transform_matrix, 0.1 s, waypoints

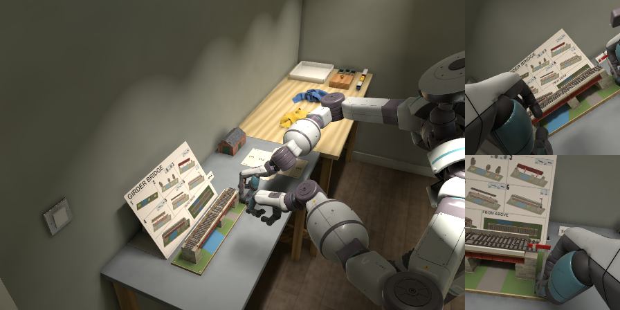R 785 -28 898, 19 37 -91, 92 -38 4, 0, tips 22 48 153, 25 67 155, 9 56 79. L 677 231 1023, 35 1 -94, -92 18 -34, 8, tips 24 -38 133, 26 -78 135, 9 -55 92. Camera 504 1187 1939, 22 -81 -55, -97 -25 -2
right matrix: 0.332 0.923 0.194 0.785 0.845 -0.382 0.374 -0.028 0.419 0.040 -0.907 0.898; gripper: 0.000; thumb: 0.022 0.048 0.153; index: 0.025 0.067 0.155; middle: 0.009 0.056 0.079
left matrix: -0.160 -0.924 0.347 0.677 -0.984 0.176 0.012 0.231 -0.072 -0.340 -0.938 1.023; gripper: 0.008; thumb: 0.024 -0.038 0.133; index: 0.026 -0.078 0.135; middle: 0.009 -0.055 0.092

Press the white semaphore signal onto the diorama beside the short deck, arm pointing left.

right matrix: 0.334 0.923 0.189 0.785 0.846 -0.382 0.371 -0.028 0.415 0.036 -0.909 0.884; thumb: 0.022 0.058 0.150; index: 0.026 0.058 0.152; middle: 0.009 0.055 0.080
left matrix: -0.160 -0.924 0.346 0.679 -0.984 0.175 0.012 0.231 -0.072 -0.339 -0.938 1.023; gripper: 0.009; thumb: 0.024 -0.037 0.133; index: 0.026 -0.079 0.135
